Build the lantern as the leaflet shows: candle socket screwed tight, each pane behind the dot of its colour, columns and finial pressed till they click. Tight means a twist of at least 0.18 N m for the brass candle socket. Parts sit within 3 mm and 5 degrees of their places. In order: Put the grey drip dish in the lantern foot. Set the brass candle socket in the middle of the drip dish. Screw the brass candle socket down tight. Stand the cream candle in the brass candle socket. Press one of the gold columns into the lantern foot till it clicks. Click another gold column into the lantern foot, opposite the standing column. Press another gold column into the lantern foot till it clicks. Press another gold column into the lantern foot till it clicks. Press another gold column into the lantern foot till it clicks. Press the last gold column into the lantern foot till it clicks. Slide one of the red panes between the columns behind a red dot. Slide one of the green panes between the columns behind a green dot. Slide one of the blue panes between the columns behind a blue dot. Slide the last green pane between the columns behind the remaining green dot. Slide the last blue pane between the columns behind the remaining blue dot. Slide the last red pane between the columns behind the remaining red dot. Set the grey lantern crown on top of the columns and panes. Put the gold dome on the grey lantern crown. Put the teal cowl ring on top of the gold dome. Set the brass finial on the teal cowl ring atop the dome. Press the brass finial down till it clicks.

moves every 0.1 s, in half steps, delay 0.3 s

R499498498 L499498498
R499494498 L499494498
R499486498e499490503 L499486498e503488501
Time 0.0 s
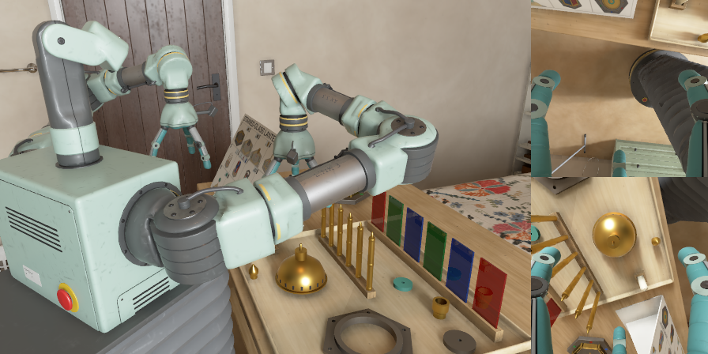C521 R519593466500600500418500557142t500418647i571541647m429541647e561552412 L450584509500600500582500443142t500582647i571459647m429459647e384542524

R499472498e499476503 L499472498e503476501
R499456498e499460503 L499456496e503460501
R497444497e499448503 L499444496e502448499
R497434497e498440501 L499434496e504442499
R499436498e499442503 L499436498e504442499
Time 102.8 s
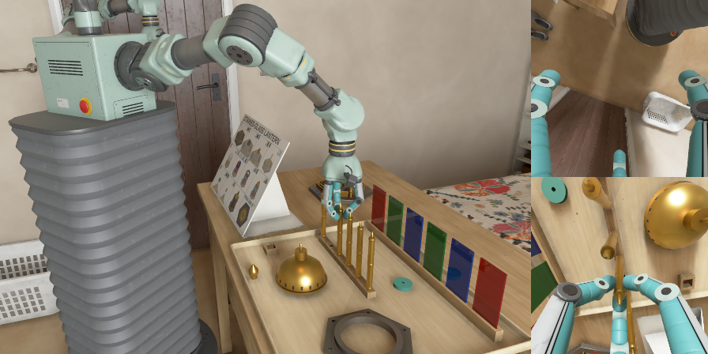C521 R547612479500600500409500542010t500487647i511507647m488507647e498507457 L401541654500600500464500407142t500582647i571459647m429459647e333494666

Ri476486481m525486481
Rt500519489
hold
hold
R497478499
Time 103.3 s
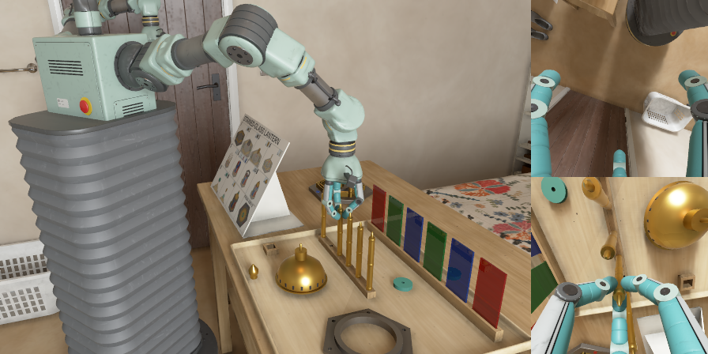C521 R547612479500600500409500542007t500489645i510505646m490506646e498507457 L401541654500600500464500407142t500582647i571459647m429459647e333494666

R497458503
R499436523
R501426550
R504432587
R508446613e526508523
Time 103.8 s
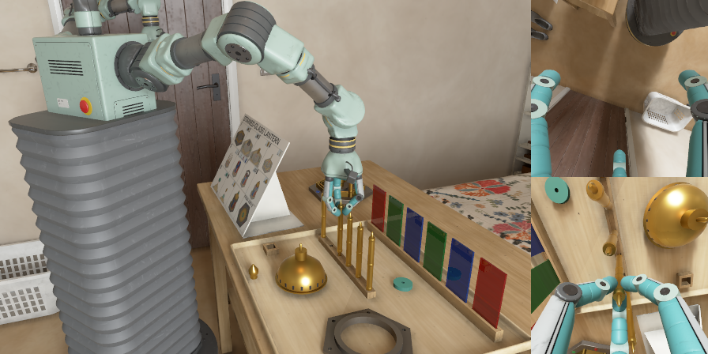C521 R548607480500600500409500542007t500489646i510505646m490506646e496505457 L401541654500600500464500407142t500582647i571459647m429459647e333494666

R509462629
R511470635
R511474635
R511476635
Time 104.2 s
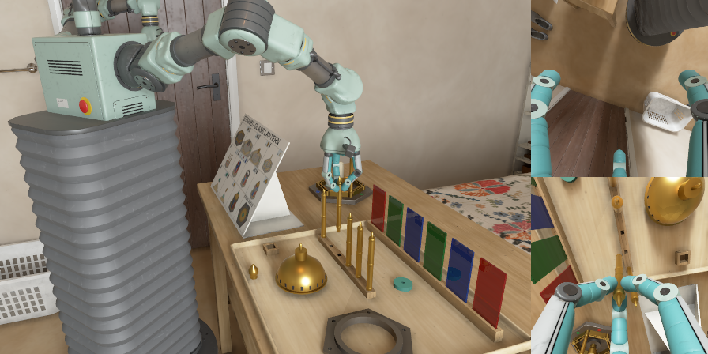C521 R549598494500600499409500542007t500489646i510505646m490506646e497503459 L401541654500600500464500407142t500582647i571459647m429459647e332494666

R510476637
R510476637
R510476637
R511478635
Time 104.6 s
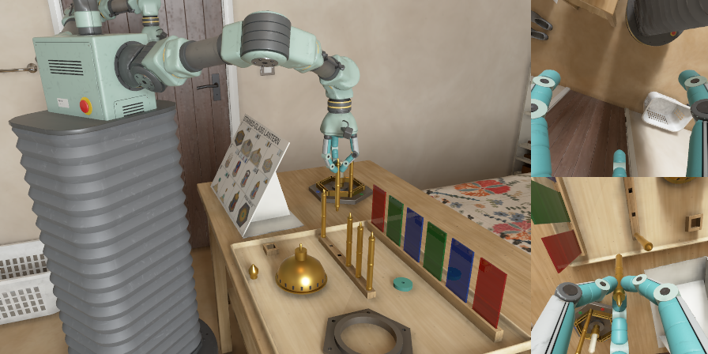C521 R551594519500600499409500542007t500489646i509505646m490506646e508513468 L401541654500600500464500407142t500582647i571459647m429459647e333494666

R511478635e552626612
R510478637e546604626
R508476638e542572640
R508476640e536540642
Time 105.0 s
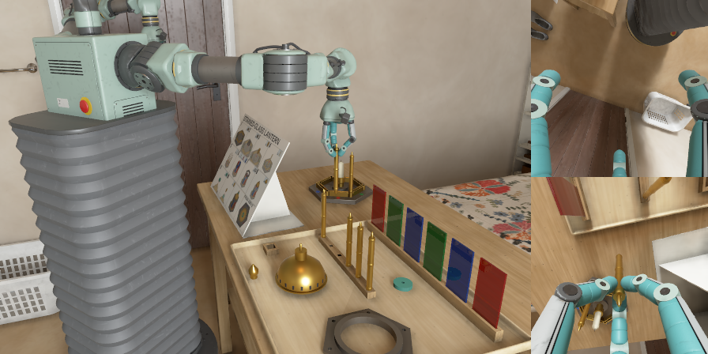C521 R553591539500600499409500542007t500489646i509505646m490506646e515527477 L401541654500600500464500407142t500582647i571459647m429459647e332494666

R508474638e532506641
R510474637e524484637
R509474636499500498500e518468639
R509476636e511460643
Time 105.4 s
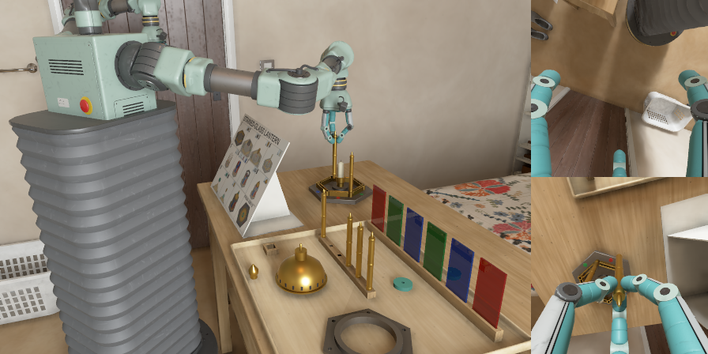C521 R556588562499600500409500542007t500489646i509505646m490506646e522541498 L401541654500600500464500407142t500582647i571459647m429459647e332494666

R510480637499500498500e500458647
R511486635
R510506631i476489483
R507534617
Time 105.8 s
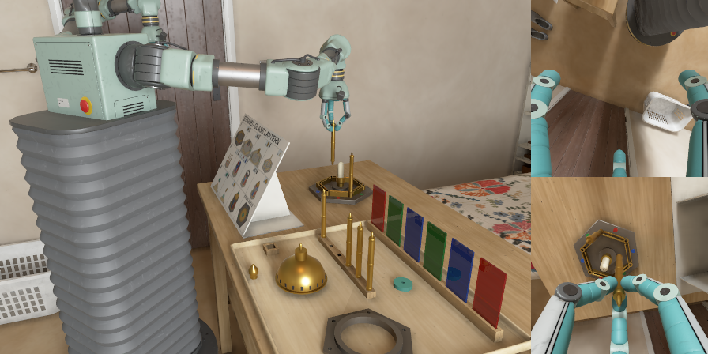C521 R558584588499600499409500542007t500489646i510504646m490506646e526535526 L401541654500600500464500407142t500582647i571459647m429459647e332494666

R505572582i475490483m524485481e466526613
R502598546e472542572
R500598513
R496580499
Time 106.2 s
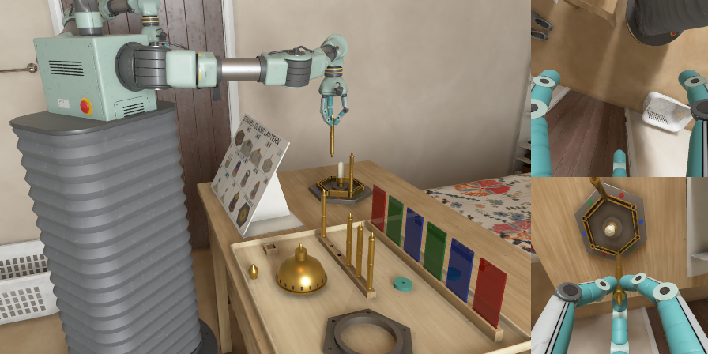C521 R560588609499600499409500542007t500489646i510503646m490506646e522534550 L401541655500600500464500407142t500582647i571459647m429459647e332494666

R496546495
hold
Ri475491483m524484481
hold
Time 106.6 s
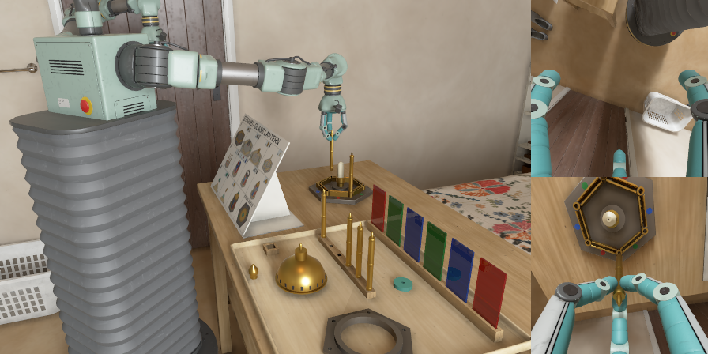C521 R560603611500600499409500542007t500489646i510504646m490506646e520541553 L401541654500600500464500407142t500582647i571459647m429459647e332494666

R496496499
hold
R497498497
R497502497502500499500
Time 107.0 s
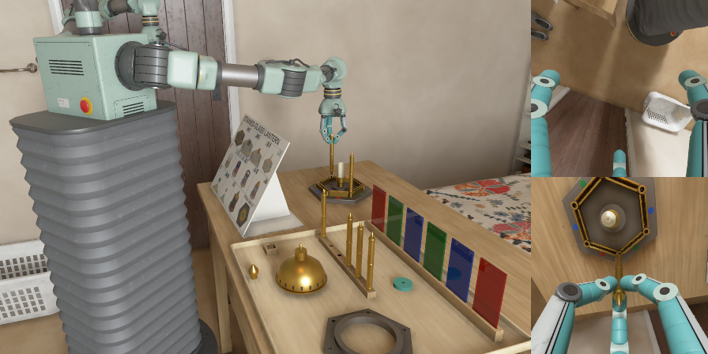C521 R560604611500600499409500542007t500489646i510504646m490506646e520542553 L401541655500600500464500407142t500582647i571459647m429459647e332494666

R497504497504500501500
R497508497
R497506497i475492483
hold
hold
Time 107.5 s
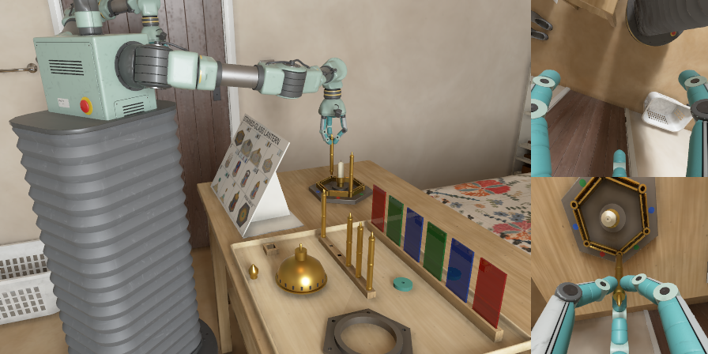C521 R560605611500600500409500542007t500489646i510504646m490506646e520542552 L401541654500600500464500407142t500582647i571459647m429459647e332494666

hold
R495500497
R495504497
R495508497
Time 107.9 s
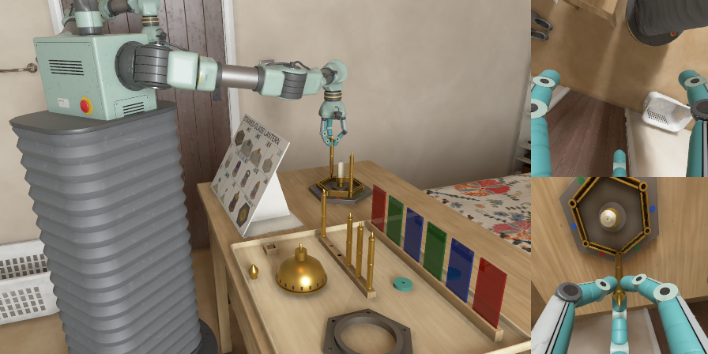C521 R560606610500600501409499542007t500489645i509504646m489506646e520543552 L401541654500600500464500407142t500582647i571459647m429459647e332494666

R495512497
R495514497
R495514497i474493483m525483480
R496510499
